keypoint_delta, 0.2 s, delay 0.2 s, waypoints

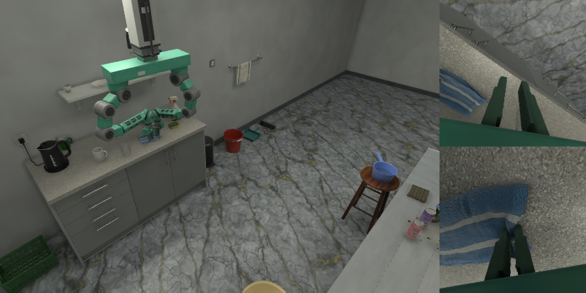R -601 1410 2144, -11 99 -8, 78 13 61, 9. L -585 1272 1873, 0 100 0, -41 0 -91, 22. Base. Camera 1411, 0 58 81, 100 1 0

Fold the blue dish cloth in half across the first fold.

R498495494507501505501499499 L499500500501501501501501501 B500500500
